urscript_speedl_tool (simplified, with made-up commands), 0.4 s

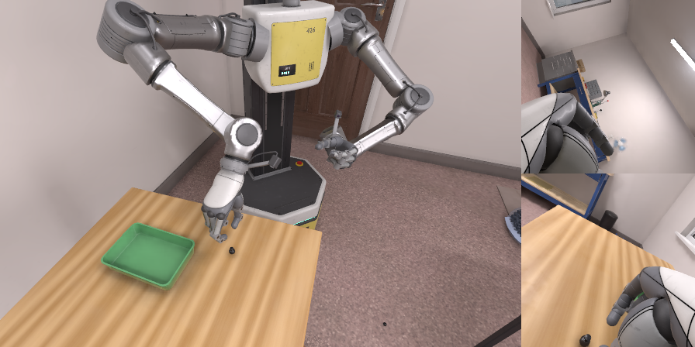R -78 515 394, 4 99 -12, -52 -8 -85, 13, tips 16 30 122, 18 72 124, 7 47 79, -11 44 71. L 166 393 556, -72 -38 -58, -63 1 77, 16, tips 15 -28 134, 17 -73 136, 7 -47 80, -11 -44 71. Camera 1273, 0 64 76, 100 1 0

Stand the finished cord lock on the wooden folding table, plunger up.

right: speedl(in_tool([-0.040, -0.065, -0.142, -0.47, 0.32, -0.02]), a=5)
right: rq_move(208)
right: set_thumb([-0.002, -0.008, 0.000])
right: set_index([-0.001, 0.009, 0.000])
right: set_middle([0.000, 0.000, 0.000])
right: set_ring([0.000, 0.000, 0.000])
left: speedl(in_tool([0.001, 0.001, 0.000, 0.00, 0.00, 0.00]), a=5)
left: rq_move(216)
left: set_thumb([0.000, 0.000, 0.000])
left: set_index([0.000, 0.000, 0.000])
left: set_middle([0.000, 0.000, 0.000])
left: set_ring([0.000, 0.000, 0.000])
